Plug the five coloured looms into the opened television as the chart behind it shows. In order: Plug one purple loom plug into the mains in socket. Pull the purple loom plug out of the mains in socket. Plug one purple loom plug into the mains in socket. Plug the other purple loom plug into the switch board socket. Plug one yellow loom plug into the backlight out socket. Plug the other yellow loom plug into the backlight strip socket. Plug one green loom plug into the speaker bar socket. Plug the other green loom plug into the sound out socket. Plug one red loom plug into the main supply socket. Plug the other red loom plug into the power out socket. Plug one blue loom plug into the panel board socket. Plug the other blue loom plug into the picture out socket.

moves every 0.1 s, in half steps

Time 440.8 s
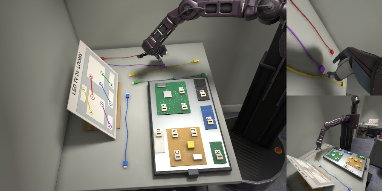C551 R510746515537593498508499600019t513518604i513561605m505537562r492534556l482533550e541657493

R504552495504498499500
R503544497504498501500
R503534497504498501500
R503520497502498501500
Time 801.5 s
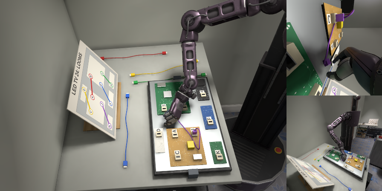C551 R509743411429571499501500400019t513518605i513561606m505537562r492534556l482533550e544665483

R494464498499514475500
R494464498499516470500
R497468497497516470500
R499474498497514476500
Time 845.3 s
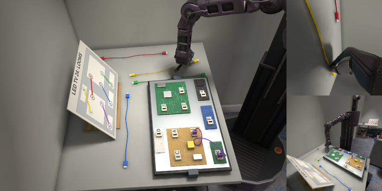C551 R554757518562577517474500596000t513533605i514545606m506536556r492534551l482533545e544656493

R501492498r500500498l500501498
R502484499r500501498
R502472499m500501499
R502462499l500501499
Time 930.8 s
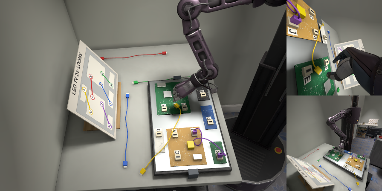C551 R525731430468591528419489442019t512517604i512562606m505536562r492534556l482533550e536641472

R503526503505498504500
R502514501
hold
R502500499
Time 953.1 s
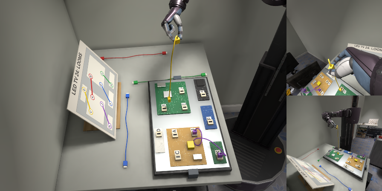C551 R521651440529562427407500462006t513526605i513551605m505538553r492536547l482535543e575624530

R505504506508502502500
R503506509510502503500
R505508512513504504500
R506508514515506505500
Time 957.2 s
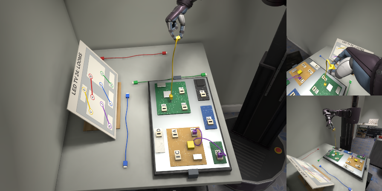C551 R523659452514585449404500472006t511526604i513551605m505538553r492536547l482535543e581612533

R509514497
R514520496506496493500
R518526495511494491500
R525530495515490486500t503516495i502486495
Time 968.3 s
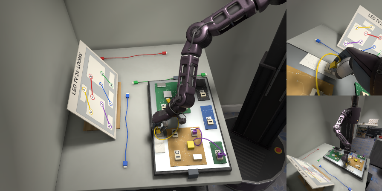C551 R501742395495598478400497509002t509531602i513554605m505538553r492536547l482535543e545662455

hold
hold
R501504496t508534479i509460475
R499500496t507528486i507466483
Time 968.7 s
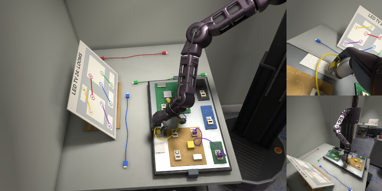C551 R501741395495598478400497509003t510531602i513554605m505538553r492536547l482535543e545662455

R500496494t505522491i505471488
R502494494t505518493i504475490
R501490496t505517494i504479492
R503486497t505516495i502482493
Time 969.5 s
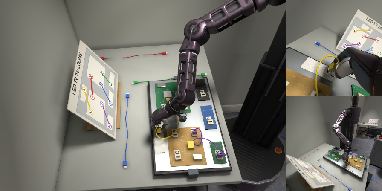C551 R501736394495598478400497509006t511526604i513551605m505538553r492536547l482535543e544660457

R502486501t503513496
Rt501513496i502488496
hold
hold
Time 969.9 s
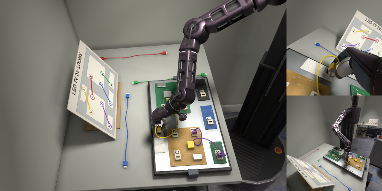C551 R501735394495598478400497509006t510526604i513552605m505538553r492536547l482535543e543659458

Rt501512496
Rt501512496
Rt500512496
hold
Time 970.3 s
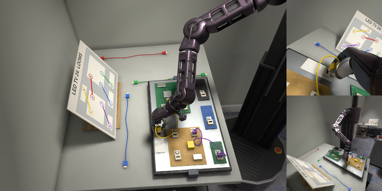C551 R501735394495598478400497509006t508526604i513551605m505538553r492536547l482535543e543659458

hold
hold
hold
R499492498502498501500e495492494
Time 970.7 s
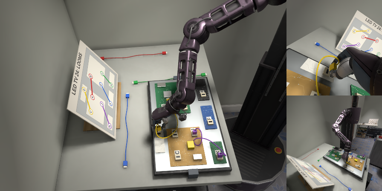C551 R501735394495598478400497509005t507527604i513551605m505538553r492536547l482535543e543659458

R493486494503496503500e494488492
R488476490507492504500
R487470488512488508500
R487464488518482510500
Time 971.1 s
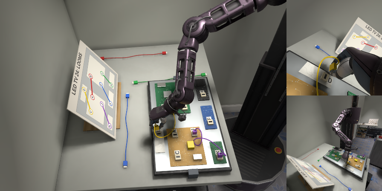C551 R498730392493598484400493502005t507527604i513551605m505538553r492536547l482535543e542656456

R488462486522476511500
R492464491524472509500
R497470497527472508500
R503474503527472506500
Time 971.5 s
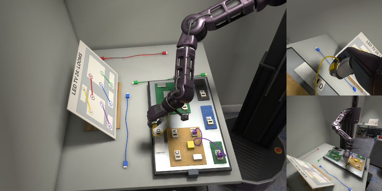C551 R496723391488599500403488480005t507527604i513551605m505538553r492536547l482535543e540652455

R508478507527472506500
R514482510527470506500
R514482517527470506500
R520484525528472504500
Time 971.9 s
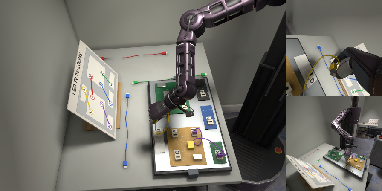C551 R498720394482597516410490458005t507527604i513551605m505538553r492536547l482535543e538649456

R524488532528472504500
R528502538529474507500e494486521
R533518541531476509500e498496514
R540538539529480513500e505512506
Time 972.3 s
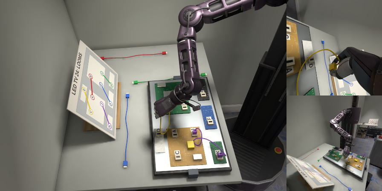C551 R503721403472591532419496441005t507527604i513551605m505538553r492536547l482535543e537646460

R545556537531482516500t507512497e512532493
R547574531530486517500e520544477
R541578523526488518500e523548465
R533574514521490515500e527550464
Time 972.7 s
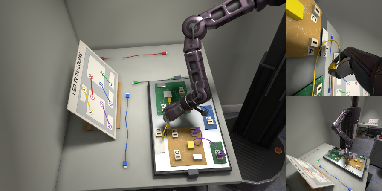C551 R511735409458579545426499433006t511526604i513551605m505538553r492536547l482535543e541654457

R526566510517492512500e528548469
R517550505510496507500
R511534503505498504500
R506520502
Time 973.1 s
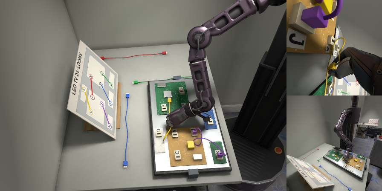C551 R514745410453573549428500431006t512526604i513551605m505538553r492536547l482535543e546662451

R504512501
hold
hold
hold
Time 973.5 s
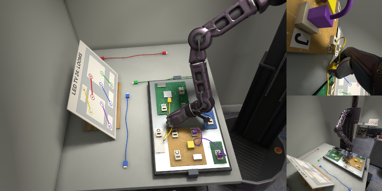C551 R514746410453573549428500431006t512526604i513551605m505538553r492536547l482535543e546663451

hold
hold
R502494499t502511497i502490497
R504490499499498502500t502510497i501491497
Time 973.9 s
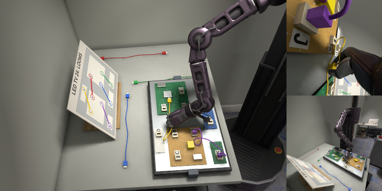C551 R514745410453573549428500431006t512526604i514551605m505538553r492536547l482535543e546663451

R514486502499494502500t502509498
R523482507500490500500i500492498r500500501
R539482510501484498500t501508498m500500501
R552488514498480499500i501493498l500500501
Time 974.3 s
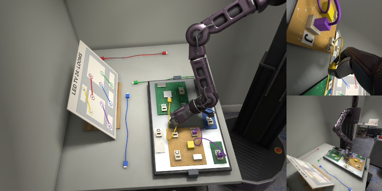C551 R520742411449574544434500425006t512526605i513552606m505537553r492536547l482535543e545661455

R560498516498478499500m500500502r500500501
R560506516500480500500
R553512512500482500500l501499501
R541516508500488500500e506508502
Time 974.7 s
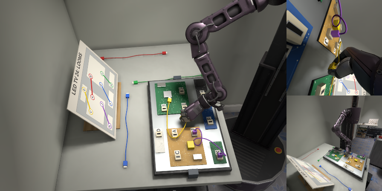C551 R531744414443574536445499416006t512526605i513552605m505537554r492536548l482535544e545662459

R528516504500492500500m500500501r500500501
R518516501
R510512501
R509508498
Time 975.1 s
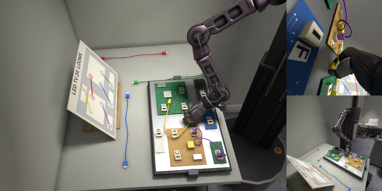C551 R534746414442574535447499415006t512526604i513552605m505537555r492536549l482534545e546664458

hold
R504504499
hold
hold
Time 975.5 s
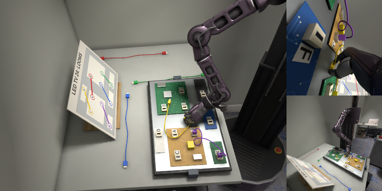C551 R534747414443574535447499415006t512526604i513552606m505537555r492536549l482534545e547664458

hold
Rt500504499i500496499
Rt500499500i500499500
Rt500498500i500502500
Rt500496500i500504500
Rt500494500i500507500m500500502r500500501l500500501
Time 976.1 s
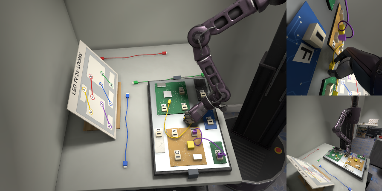C551 R534747414443574535447499415010t512524605i513555606m505537555r492536549l482534545e547664458

Rm500499503r500499504
Rt500497500i500503500m500499504
Rm500500505r500500503l500500501
Rm500500504r500500502l500500501
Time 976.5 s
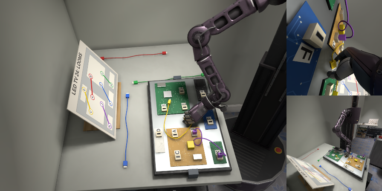C551 R534747414443574535447499415016t512519605i513560606m505536559r492535553l482534546e547664458

Ri500499500m500500502
Rm500500501l500500501
Rr500500501l500500501
Rl500500501
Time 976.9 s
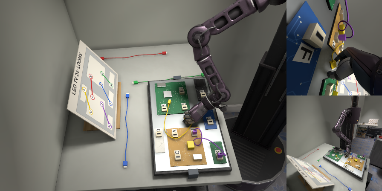C551 R534747414443574535447499415016t512519605i513559606m506536562r492535554l482534547e547664458

Rr500499501l500500501
R502494501m500500501l500500501
R502488501l500500501
R504476499499500496500l501499502
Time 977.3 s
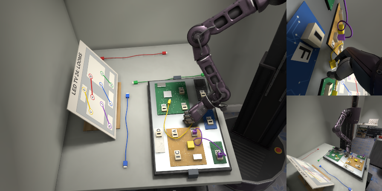C551 R534746414443574535447499415016t512519605i513559606m506536562r492534555l482534548e546664458

R507464498495500490500
R506462495493500489500
R506468495493500489500
R505480497494500492500
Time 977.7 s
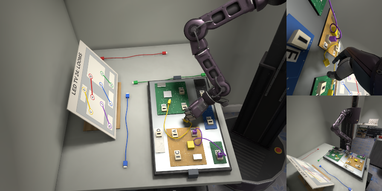C551 R535740414448579532447500415016t512519605i513559606m506536563r492534555l482533550e543659462

R504490499
R502496499
hold
hold
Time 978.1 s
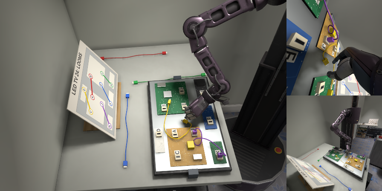C551 R536738414449581531447499415016t512519605i513559606m506536563r492534555l482533550e543658463

hold
hold
hold
hold
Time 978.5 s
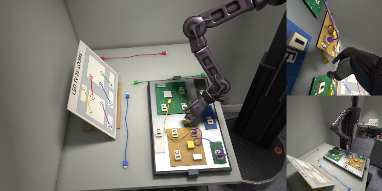C551 R535738414449581531447499415016t512519605i513559606m506536563r492534555l482533550e543658463

hold
hold
hold
hold
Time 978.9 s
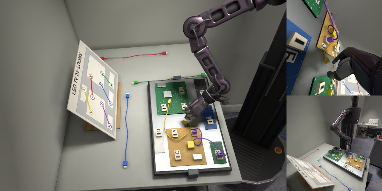C551 R535738414449581531447499415016t512519605i513559606m506536563r492534555l482533550e543658463

hold
hold
hold
hold
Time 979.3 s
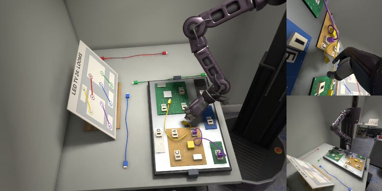C551 R536738414449581531447499415016t512519605i513559606m506536563r492534555l482533550e543658463

hold
hold
hold
R503500497499498502500t500505500i500493500
R507502492496496507500
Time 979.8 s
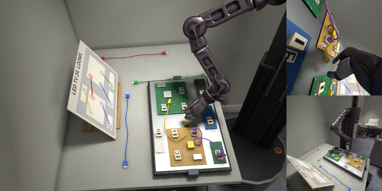C551 R536738413449580530448499415015t512520605i513558606m506536563r492534555l482533550e543658463

R512504483490492514500t500505500
R516504476483490520500t500502500i500496499e529546521
R516508476482488524500t501506499i501493498m500500498r500500499l500500499e541560531
R512514481482488524500t500502500i500500499m499500500r500500501l500500501e542556525
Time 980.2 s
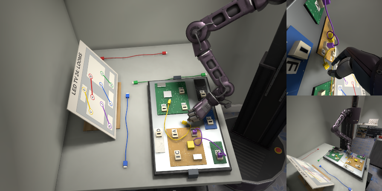C551 R537739409438576519454485413006t512525604i513551605m506537562r492534555l482533549e548666466

R508520481485490521500i500502500e536544511
R502526488490494514500m500500501r500500501l500500501e531536507
R493528494494496507500e524524505
R490524499e515516505
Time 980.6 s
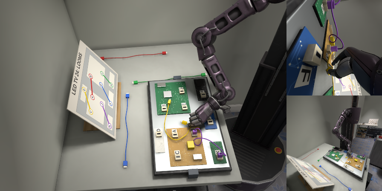C551 R537744406430570510461473412006t512526605i513552605m505537563r492534556l482533550e554673467

R493516502e511510505
R498508501e508508507
hold
R501500498
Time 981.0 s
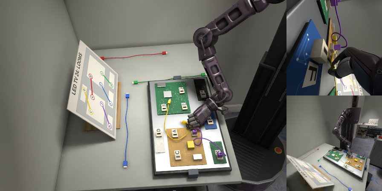C551 R536747406429570510461473412006t512526605i513552605m505537563r492534556l482533550e556675468

hold
hold
hold
Rt501506500i500496500
hold
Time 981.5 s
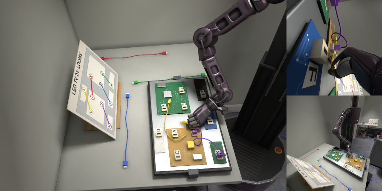C551 R536747406430570510461473412003t512528605i513551605m505537563r492534556l482533550e556675468

Re505506506
Rt500505500i500496500
R502498499t500505500i501496500
Rt500503500i500499500
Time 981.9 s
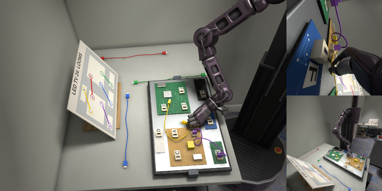C551 R536747406430570510461473412000t513533605i513548606m505537563r492534556l482533550e556676469

Rt500508497i501492497m500500499r500500499l500500499
Rt501514495i502486495m500500497r500500497l500500498
Rt501510497i502490497
Rt501509497m500500497l501500498
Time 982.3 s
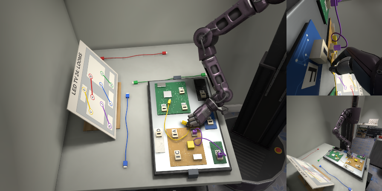C551 R536746406430570510461473412000t513534605i514546605m505537560r492534554l482533549e556676469

Rt501510497m500500497r500500498l501500498
Ri501490496r500500498
Rm500500497r500500498l500500498
Rt501511496r500500498l500500498
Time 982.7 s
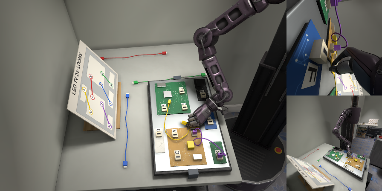C551 R536746406430570510461473412000t513534605i513547605m505537557r492534552l483533547e556676469

Rt501509497i502491497m500500497r500500498
Rr500500498l500500498
Rr500501498
Rm500501499l500501499
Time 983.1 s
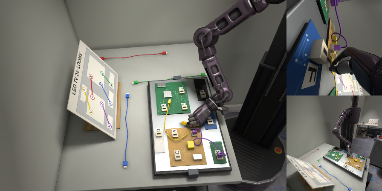C551 R536746406430570510461473412000t513534605i514547606m506537554r492534549l482533544e556676469

hold
Rr499501499
Ri501490497l500501499
Rt500510496m500500499
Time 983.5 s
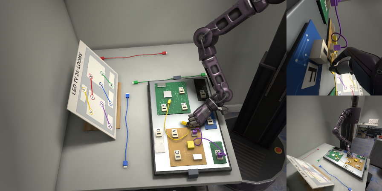C551 R536746406430570510461473412000t513534605i514546606m506538554r491535548l482535543e556676469

Rt500511496i501490496r500501499
Rt500510497i501491497
hold
hold
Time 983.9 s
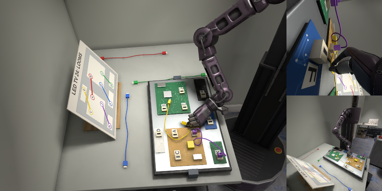C551 R536746406430570510461473412000t513534605i514545606m506538553r492536547l482535543e556676469

hold
Rt500511496
Rt501508497i501493497m500500502r500500501l500500501
Rt500501499i500499499m500499505r500498503l501499503
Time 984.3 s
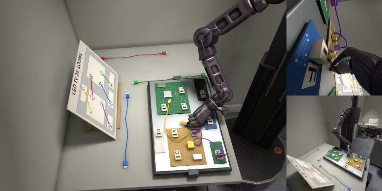C551 R536746406430570510461473412000t513534605i514545606m506538554r492536548l482535543e556676469

Rt500495499i499505499m500499507r500499504l501498505
Rt500493500i499506500m500500505l500499503
Rt500493500i499506500m500500502r500500502
Rm500500502r500500502l500500501
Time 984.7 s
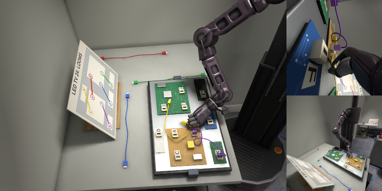C551 R536746406430570510461473412004t513528605i513551605m506537560r492534552l482534547e556676469

Rt500499500i500501500
Rr500500502l500500501
Rm500500502r500500502l500500501
Rl500500501
R501500498502500499500l500500501
R501498498506500495500r500500501
